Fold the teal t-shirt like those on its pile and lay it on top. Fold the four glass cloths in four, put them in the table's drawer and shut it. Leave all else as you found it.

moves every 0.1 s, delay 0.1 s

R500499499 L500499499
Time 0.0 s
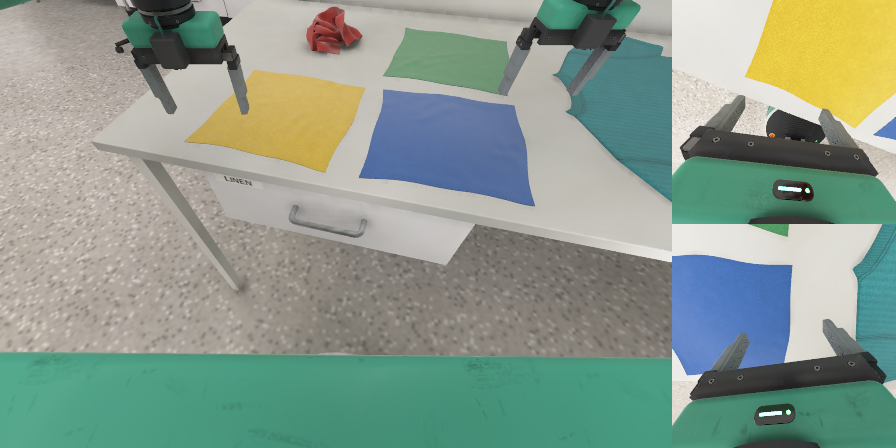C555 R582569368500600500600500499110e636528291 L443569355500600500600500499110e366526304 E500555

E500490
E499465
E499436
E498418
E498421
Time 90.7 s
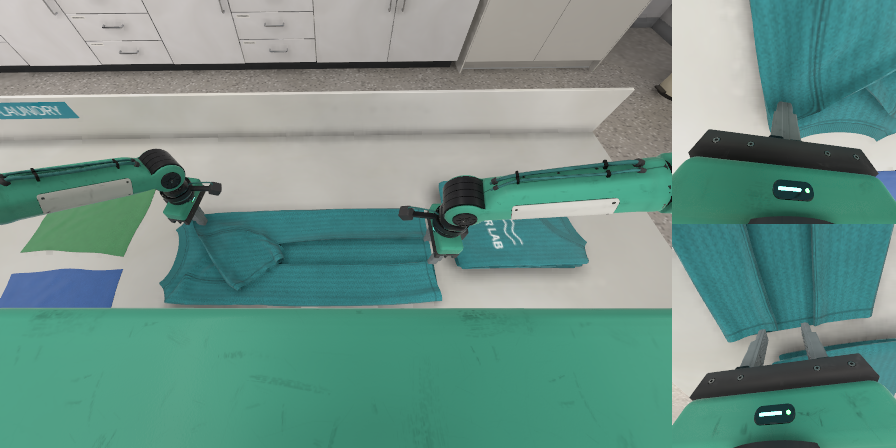C560 R553661322501600500500500600050e634565301 L403671349500600499484499401000e348573287 E500560

hold
hold
hold
L500500501
L500500503500501500500
L499499505500502500500
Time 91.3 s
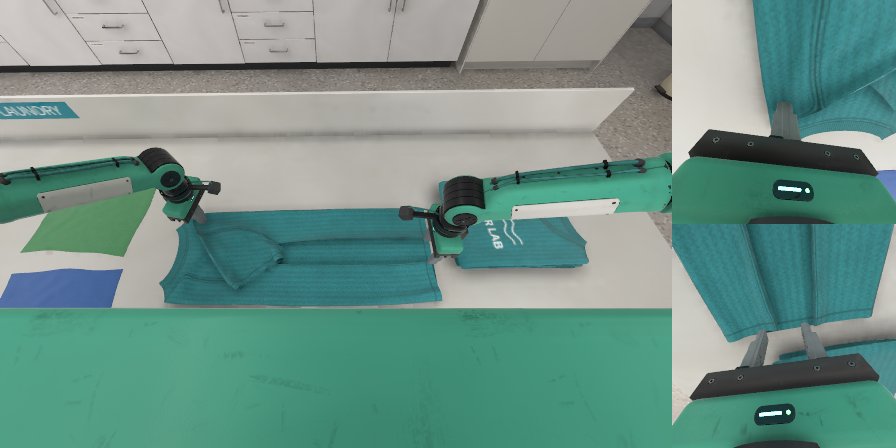C560 R553661322501600500500500600050e634565301 L402671351500600500482500402000e348573287 E500560

L499499506500502500500
L499499505
L499499503500501500500
hold
hold
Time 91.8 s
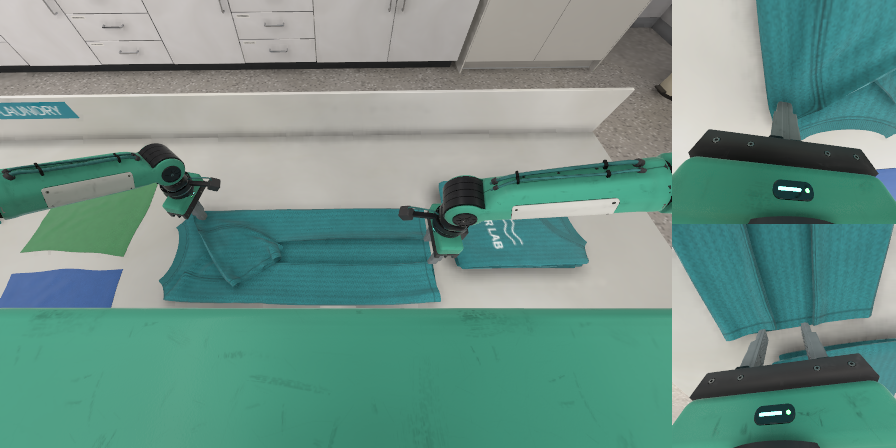C560 R553661322501600500500500600050e634565301 L401671353500600500479500402000e349574288 E500560

hold
R500498502500504500500 L501492499500499501500
R500497505500509500500 L502485498500497501500e499492501
R500497508500513501500 L503482496500493500500
R499497510500515501500 L505482494501489500510
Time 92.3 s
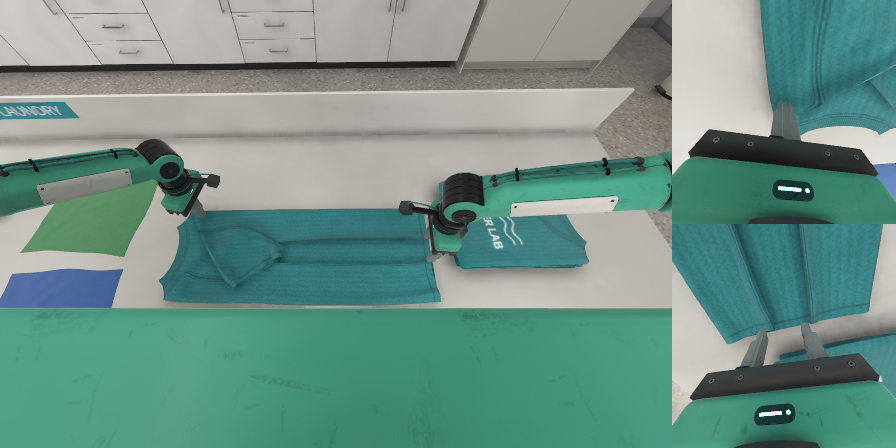C561 R553661324500600500509500600050e634565301 L402668353500600500482500402000e349572288 E500560

R499497511500516500500 L509484490500486500508
R499497511500516500500 L512486487500484500500
R499498512500516500500 L516488484500483500504
R499497512500516500500 L519489480500482500508
R499497511500516500500 L521490478500482500500
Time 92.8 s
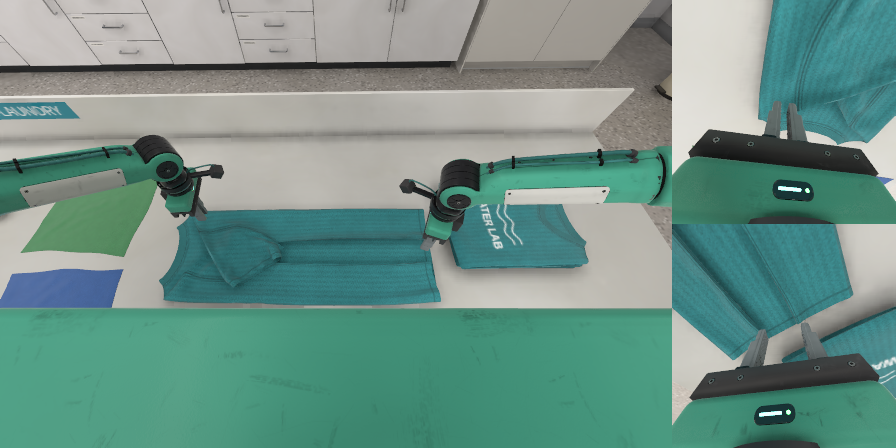C560 R552659331500600500539500592050e633566302 L408660347500600500512500401014e347570286 E500560

R499498511501516500500 L522492477500483500503
R499499511501516500500 L523494477500483500500
R499499510500516500500e495499505 L523495478500483500504e503502506
R499498510500515500500 L522496479500483500500e504501507
R499498510500514500500 L521498480500483500503
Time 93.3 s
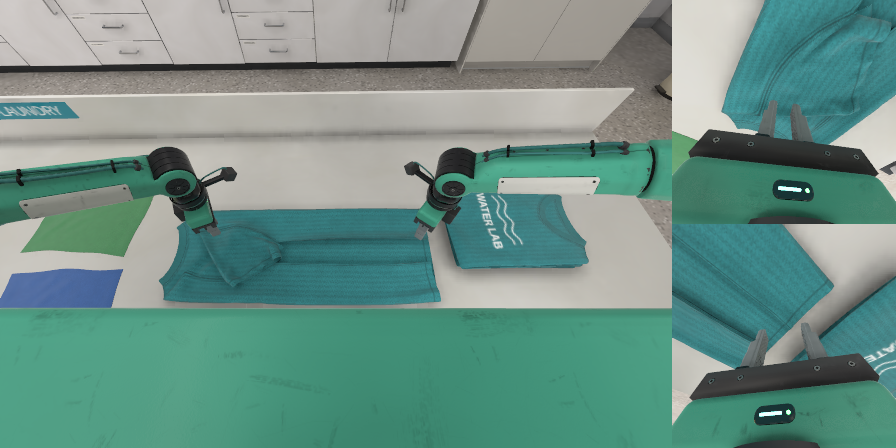C560 R551659337500600500565500576050e631567304 L420656335499600501544501410021e347571286 E500560

R499499508500514500500 L521499480500482500500
R500500507501513500500 L520499482500482500504
R500500508501513500500 L520499482500483499500
R499499508500513500497 L520500481500483499503
R499499508500513500500 L520500481500483500500
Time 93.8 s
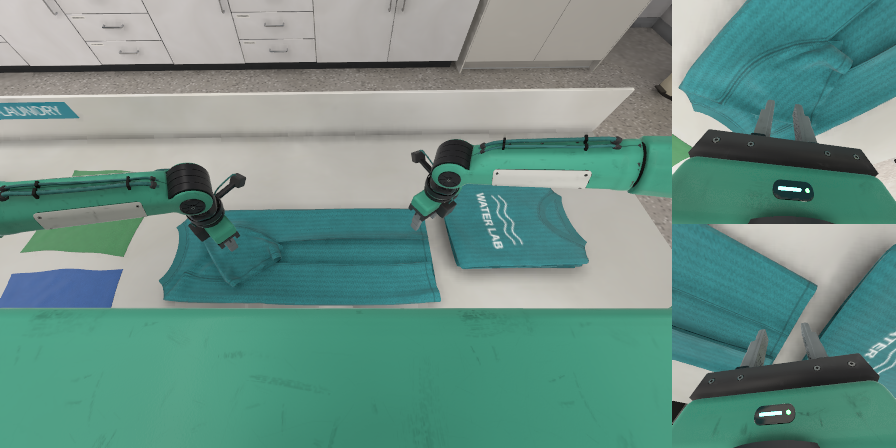C560 R551659342500600500583500556050e630568306 L431656325500600501571501430031e349574288 E500560

R499500507500513500500 L520500481500483500503
R500500507500513500500 L520500481500483500500
R500499507501512500500 L520501482500483500503
R499499506501512500500 L521501482500483500500
R499500506500513500500e496500504 L521501481500483500503e513512512
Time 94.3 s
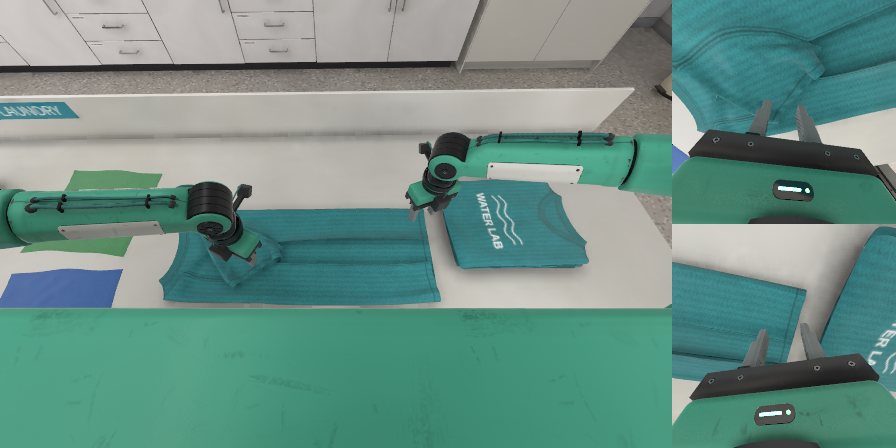C560 R550659347500600500594500534047e628569307 L443657315499600500590501457037e354581293 E500560

R500501506500513500500 L521501481500483500500
R499500506500513500500 L521502481500483500504
R499500505500513500500 L521503481500483500500
R500500505501512500500 L521503482500483499500
R500501503501509500500 L517502486500487499500
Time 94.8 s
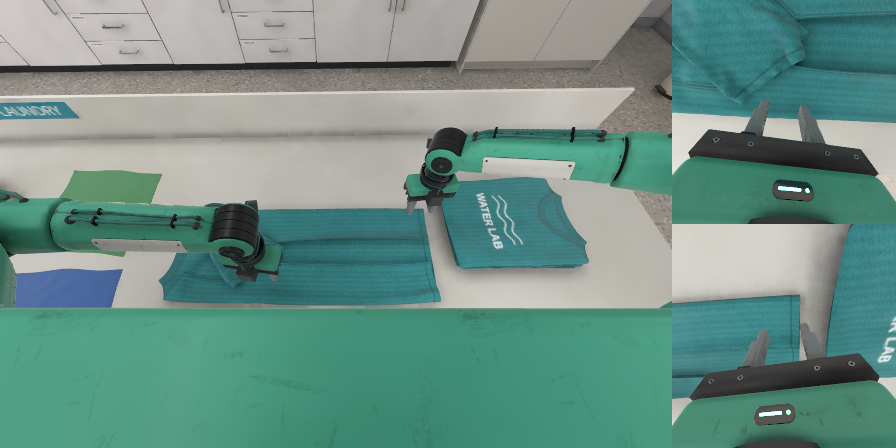C560 R550659351500600500600500509047e626570308 L454658304499600500599501489044e362590298 E500560

R499500502500507500500 L511501490500491500500
L505500494
R500500499
hold
R500499499
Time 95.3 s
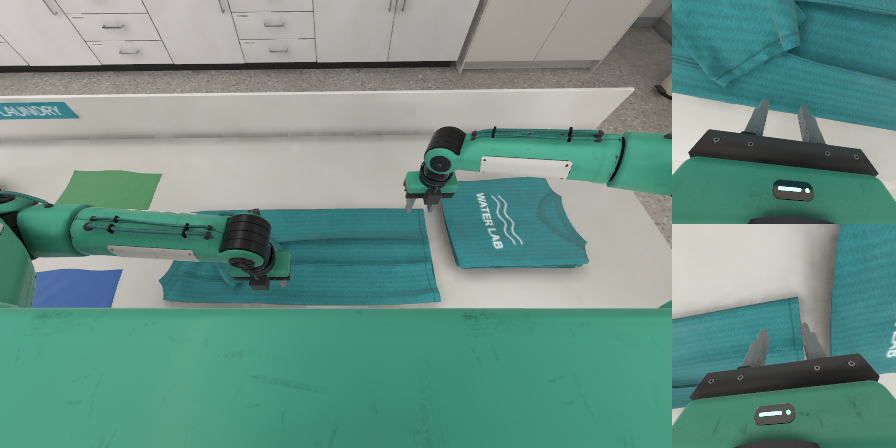C560 R550660352500600500600500501047e626571308 L459659301499600500600501500044e367595300 E500560

hold
hold
hold
L499500499
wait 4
R499499499
R498499499 B500499500
R497499499 B500497500
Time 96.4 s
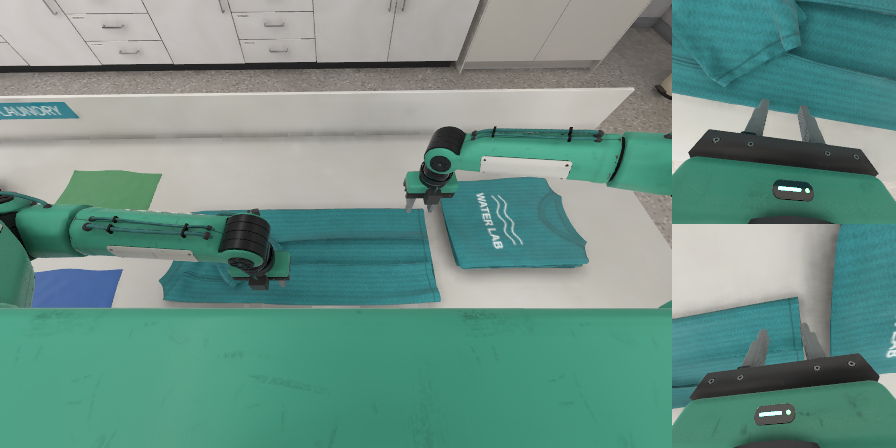C560 R549660352500600500600500501047e626571308 L458659301499600500600501500044e366595300 E500560

R497500499 B500497500
R497500499 B500496500
R496499499 B500496500
R495499499 B500495500
R494499499 B500494500
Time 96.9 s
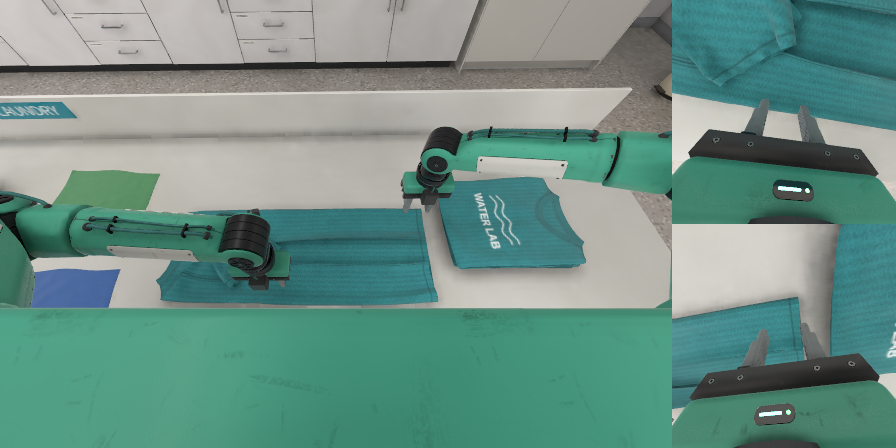C560 R548660352500600500600500501047e625572309 L458659301499600500600501500044e366595300 E500560

R494499499 B500493500
R494499499 B500493500
R492499499 B500493500
R491499499e494498506 B500492500
R491499499 B500491500
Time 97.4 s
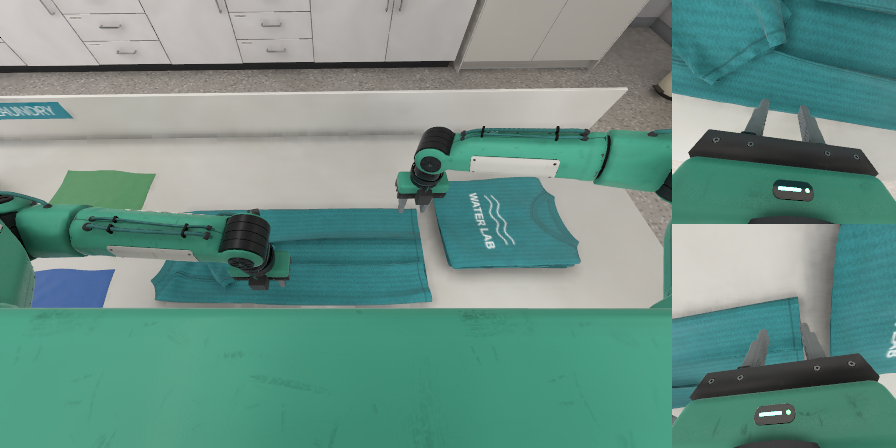C560 R544660352500600500600500501047e623572311 L458659301499600500600501500044e366595300 E500560

R491499499 B500490500
R490499499 B500490500
R489499499 B500489500
R489500499 B500489500
R489500499 B500488500
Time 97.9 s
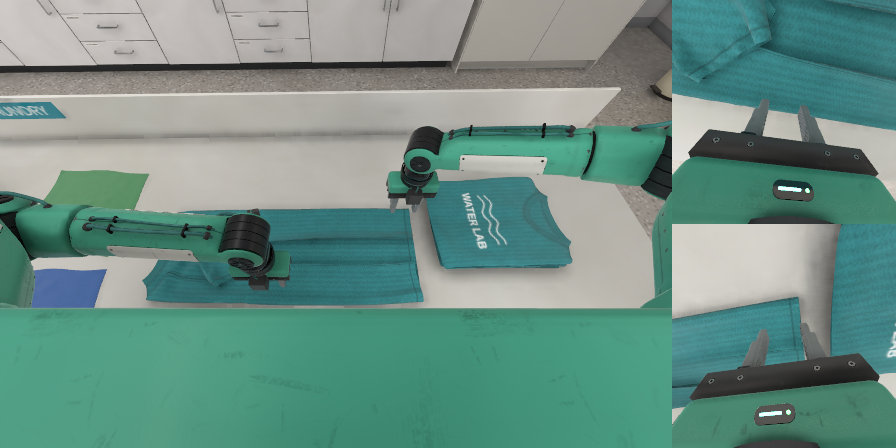C560 R538660352500600500600500501047e618573315 L458659301499600500600501500044e366595300 E500560

R487499499 B500488500
R487499499 B501487500
R487499499 B501487500
R486499500 B500486500
R486499499 B500485500
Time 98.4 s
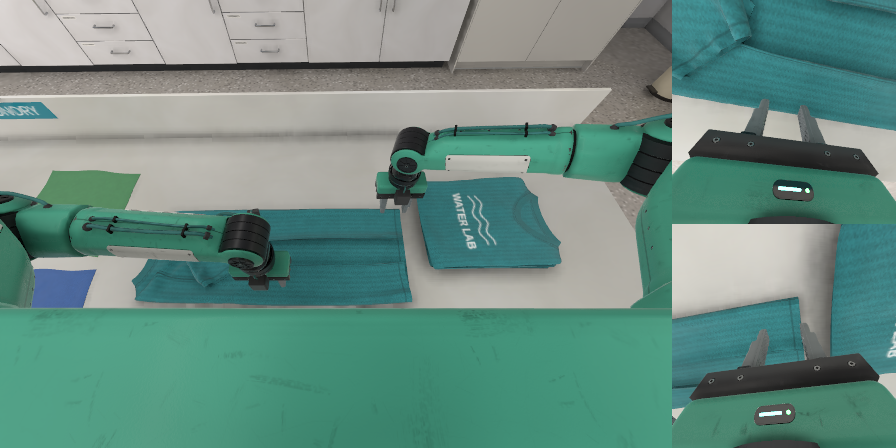C560 R531660351500600500600500501047e613574318 L458659301499600500600501500044e366595300 E500560

R486498498 B500485500
R486499499e487500508 B500485500
R485499500 B500485500
R484499500 B500485500
R484499499 B500484500
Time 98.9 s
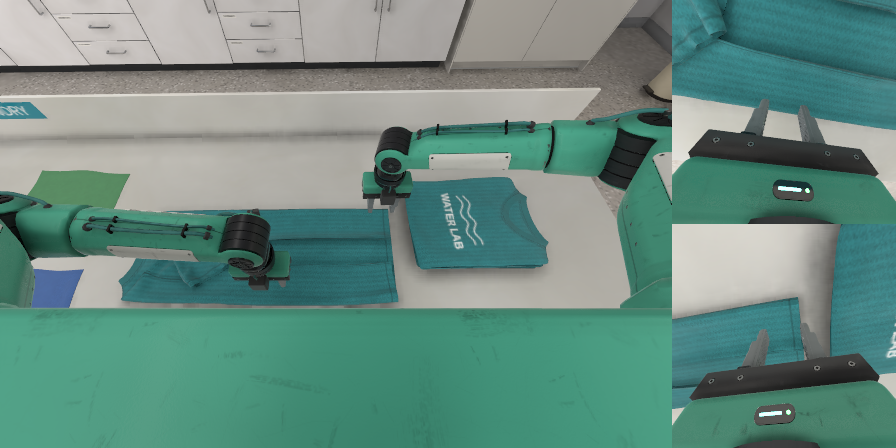C560 R524660351501600500600499501047e608575322 L458659301499600500600501500044e367595300 E500560

R485499499 B500484500
R484499498 B500484500
R484500498 B500483500
R483499499 B500483501
R484499500 B500483501
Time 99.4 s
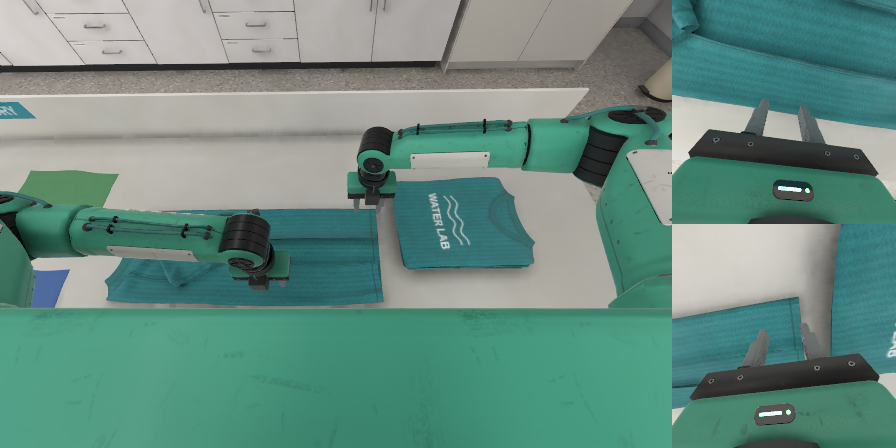C561 R514660351501600500600499501047e600577325 L458659301500600500600500500044e367595300 E500560

R483499499e485501506 B500483500
R483500499e485500506 B501483500
R484500499e484501506 B501483500
R483499499 B500483500
R483499499 B500483500
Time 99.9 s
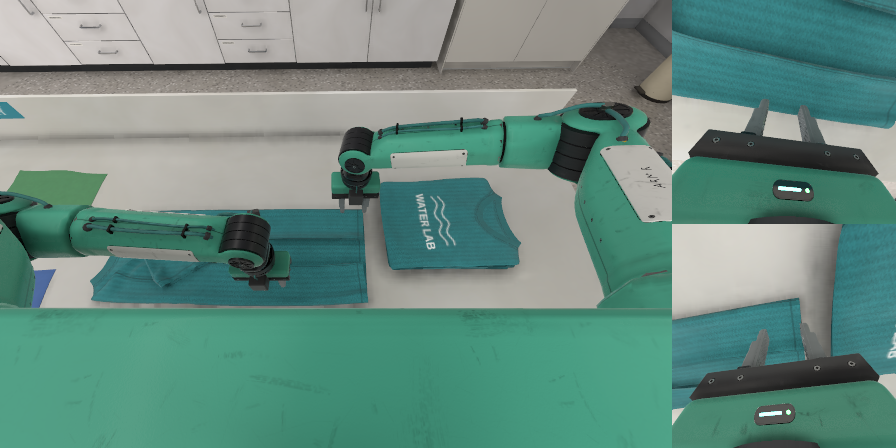C560 R505660351501600500600499501047e592578328 L458659301499600500600501500044e367595300 E500560

R484499498 B500483500
R484499499 B500483500
R484499499500501501500 B500483500
R484499500 B500483500
R484499499 B500483500
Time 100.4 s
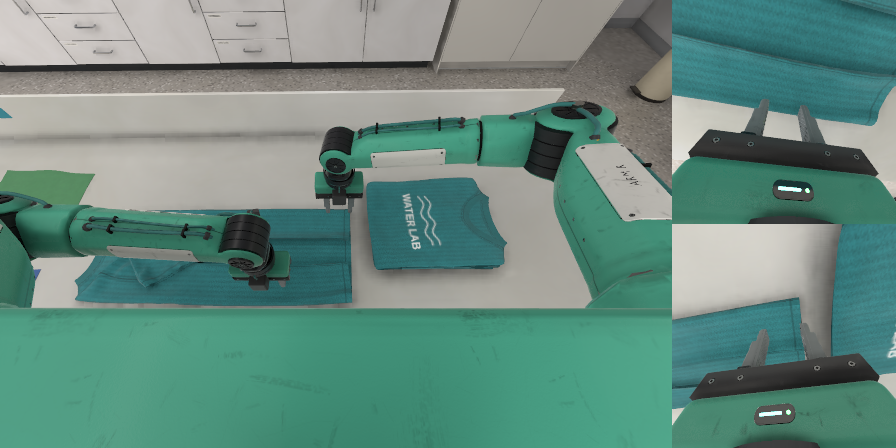C561 R495660351500600500600500500047e583579331 L458659301500600500600500500044e367595300 E500560

R484499499 B500484500
R484499499 B500484500
R485499499 B500484500
R485499499e484499503 B500484500
R485499499 B500484500
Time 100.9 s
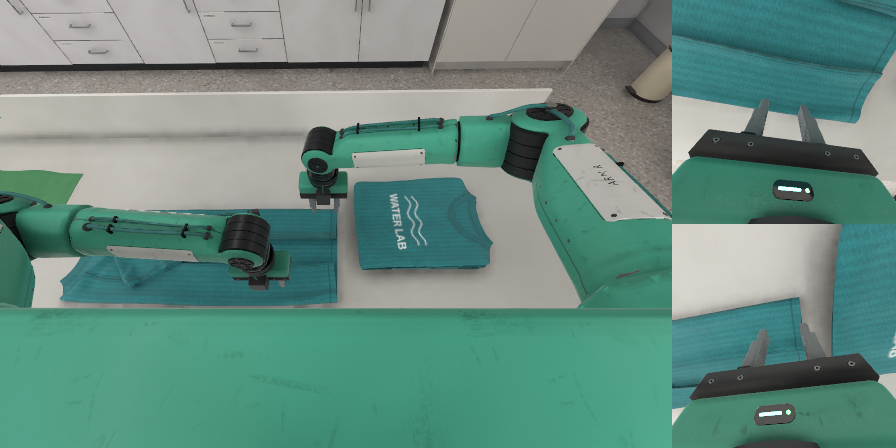C561 R486660351500600500600500500047e575581332 L459659301500600500600500500044e367595300 E500560

R486499499 B500485500
R487499499 B500486500
R487499499 B501486500
R486499499 B501486500
R487499499 B500486500
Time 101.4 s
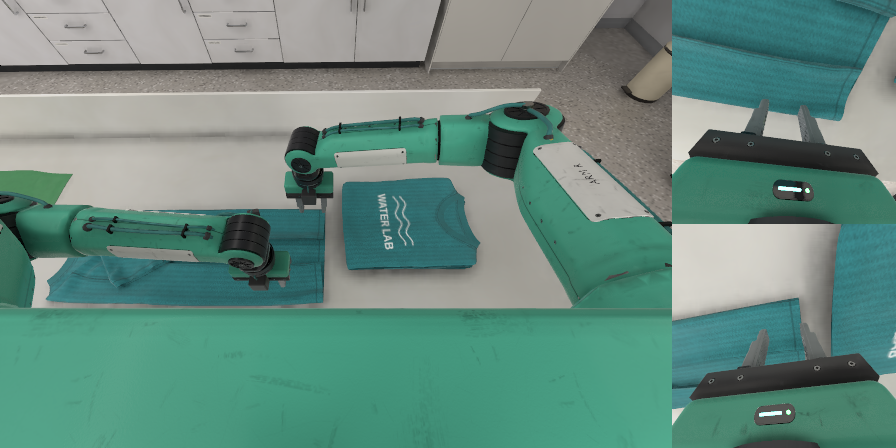C560 R478660351500600500600500500047e567581333 L459659301500600500600500500044e367595300 E500560

R489499499 B500487500
R489499499 B500488500
R489499499 B500488500
R489499499 B500488500
R490499499 B500489500
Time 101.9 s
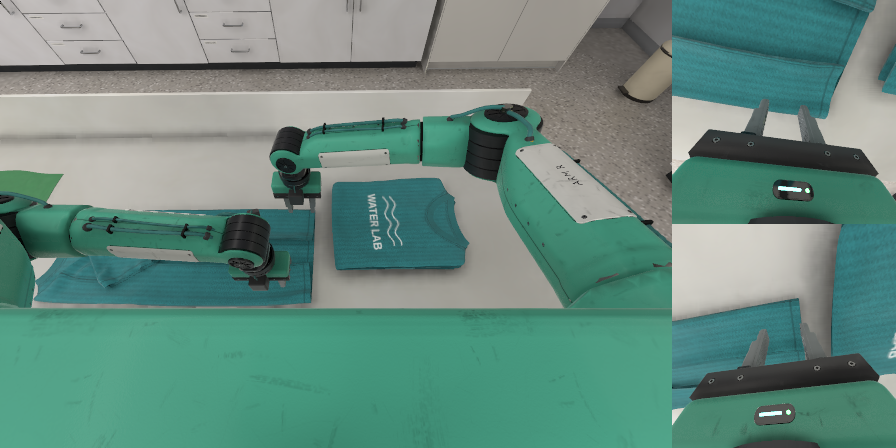C561 R471660351500600500600500500047e561582333 L459659301500600500600500500044e367595300 E500560

R491499499 B500490500
R491499499e488497501 B500490500
R492499499e489497501 B500491500
R493499499e492502499 B500492500
R493499499e492502499 B500492500
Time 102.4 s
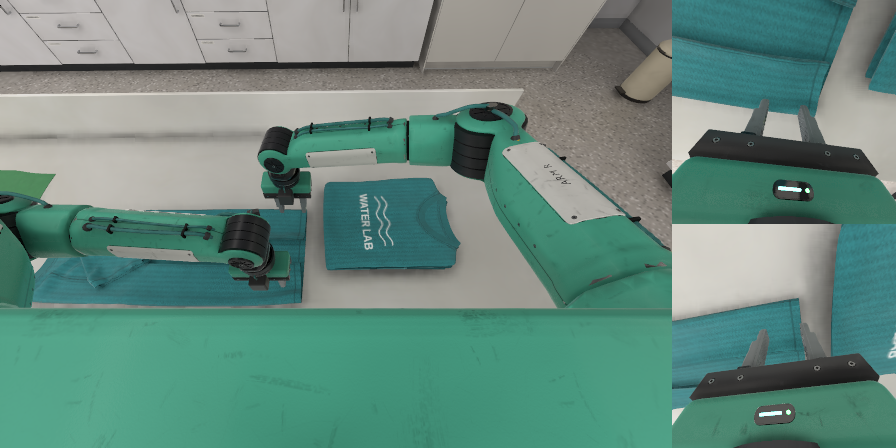C561 R465660351500600500600500500047e555581333 L459659301500600500600500500044e367595300 E500560

R494499499 B500493501
R495499499 B500494501
R495499499 B500494500
R496499499 B500495500
R497499499 B500496500
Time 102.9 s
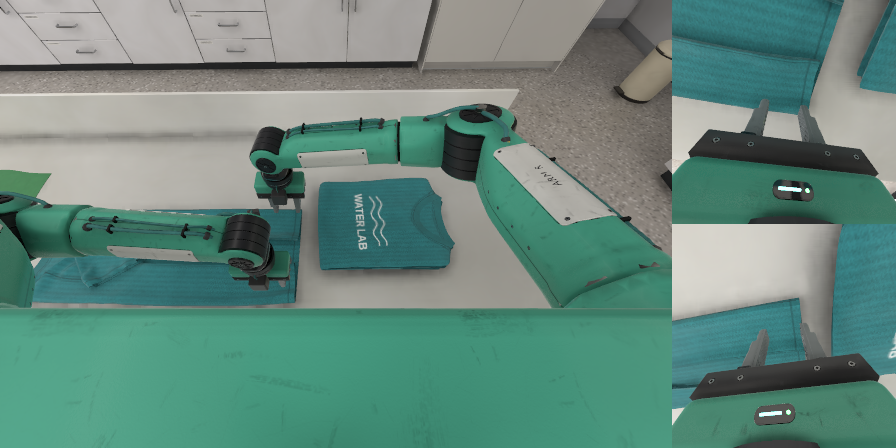C561 R462660351500600500600500500047e551582333 L459659301500600500600500500044e367595300 E500560

R497499499 B500496500
R497499499 B500497500
B500498500
R500499499
R500499499 B500499500
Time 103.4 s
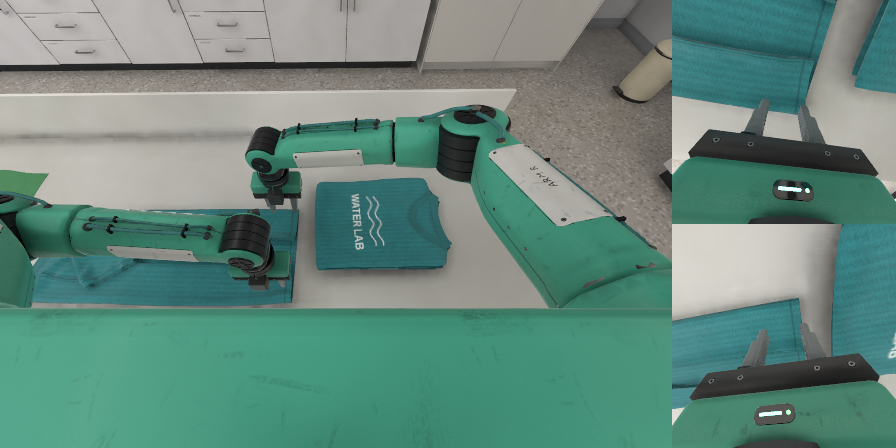C561 R460660351500600500600500500047e549582333 L459659301500600500600500500044e367595300 E500560

hold
hold
hold
R500503499 L501503499
R499507499 L501508499
